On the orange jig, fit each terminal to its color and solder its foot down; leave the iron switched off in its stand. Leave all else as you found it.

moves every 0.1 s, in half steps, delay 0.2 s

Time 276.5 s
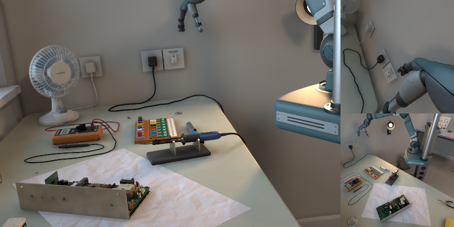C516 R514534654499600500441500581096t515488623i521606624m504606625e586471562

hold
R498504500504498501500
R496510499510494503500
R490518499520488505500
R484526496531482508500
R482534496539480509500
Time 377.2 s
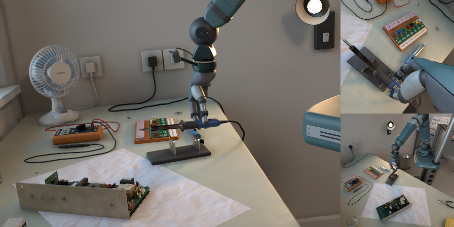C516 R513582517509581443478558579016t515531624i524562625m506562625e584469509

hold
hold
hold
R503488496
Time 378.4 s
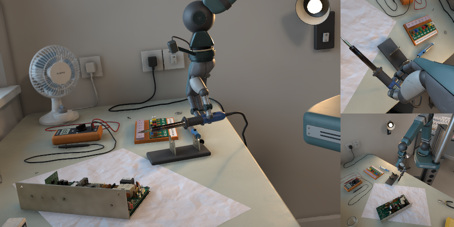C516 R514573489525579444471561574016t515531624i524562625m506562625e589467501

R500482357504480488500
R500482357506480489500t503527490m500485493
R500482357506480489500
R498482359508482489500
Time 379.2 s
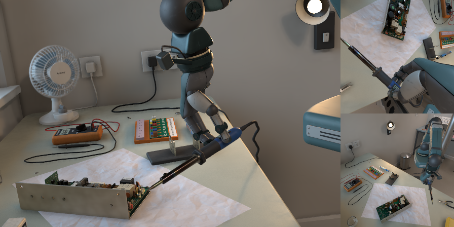C516 R516565425552576462460561569016t516530624i524562625m507562625e576477475

R496488374509492495500
R495514402506494497500
R488540434504496499500
R484548468
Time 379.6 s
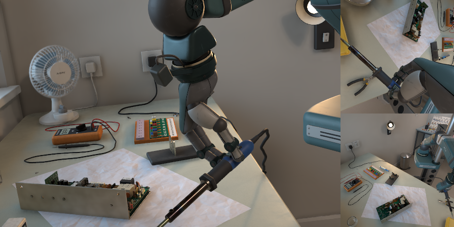C516 R516562399558576471459558570016t516530624i524562625m508562625e567496455

R485542488500500500500
R492522499
hold
R500500502
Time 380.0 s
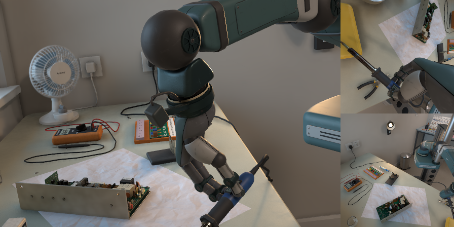C516 R514572389560576474459557571016t516530624i524562625m508562625e562511446

hold
R498500502
R496510501
R496522503498502502500
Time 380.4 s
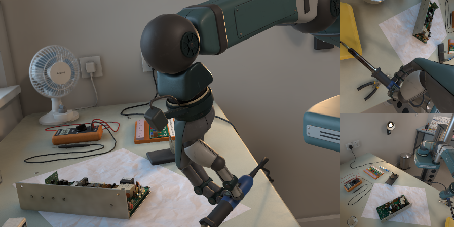C516 R514572389560576474459557571016t516530624i524562625m508562625e562512446

R497530506
R501526510498502502500
R506516513
R516504516
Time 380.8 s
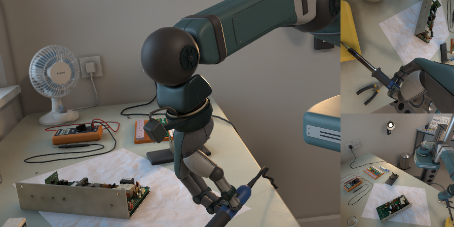C516 R513577390559576473459557571016t516530624i524562625m508562625e562511447

R520498517
R522498519
R522500519
R520498517
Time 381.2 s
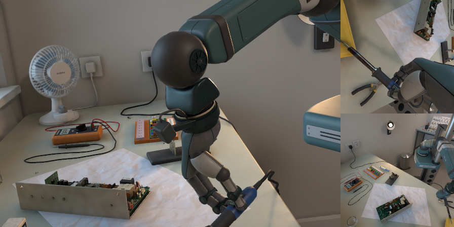C516 R516579394558576472459557571016t516530624i524562625m508562625e564504450

R516486514
R509476509
R491480493
R473488474
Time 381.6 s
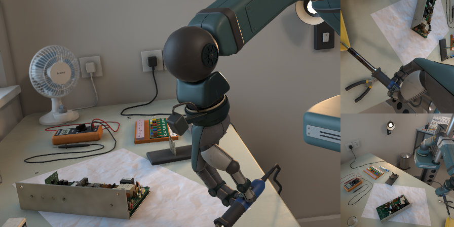C516 R520578397558576472459557571016t516530624i524562625m508562625e567498452

R462498465
R462504469t503527490i498488496m498484492
R478516485
R496524501
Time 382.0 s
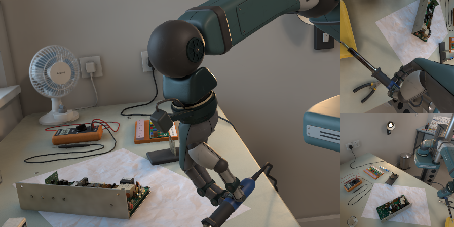C516 R514575392558576472459557571016t516530624i524562625m508562625e564505449

R511514511
R518504516
R520500519
R520500519
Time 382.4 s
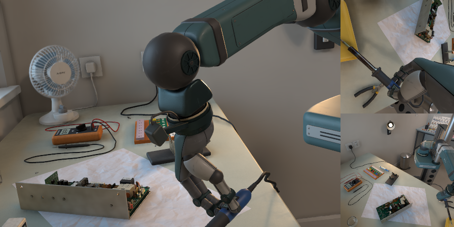C516 R514579392558576472459558571016t516530624i524562625m508562625e562509448

R520498519
R520496519
R520486517
R517476512
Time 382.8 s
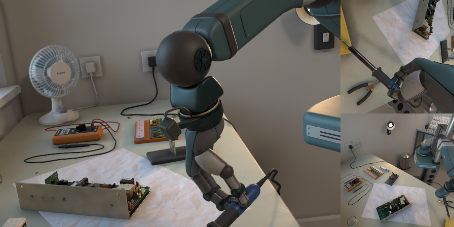C516 R518579396558576472459558571016t516530624i524562625m508562625e566501451

R513470506
R510470503
R504480503
R500492500
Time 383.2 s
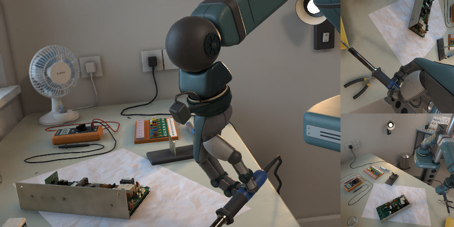C516 R521574398558576472459557571016t516530624i524562625m508561625e569495454

hold
hold
R505482505
R508464513
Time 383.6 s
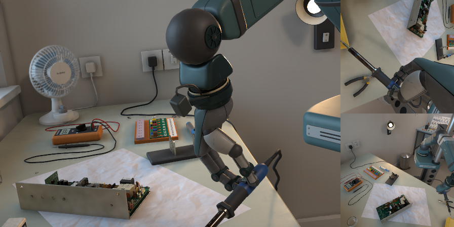C516 R522572398558576472459557571016t516530624i524562625m508561625e569494454

R510458534500504500500
R508464560500508500500
R508476596500512498500
R506490626501516496500
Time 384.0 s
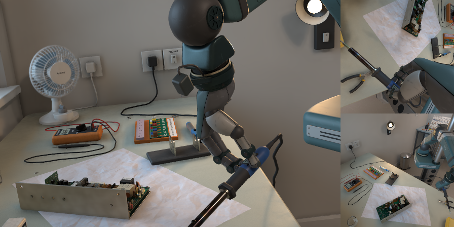C516 R523565404558576471460557572016t516530624i524562625m508561625e572490457

R506496640501522496500
R507496644500524498500
R509496644500526498500
R510496642501530496500
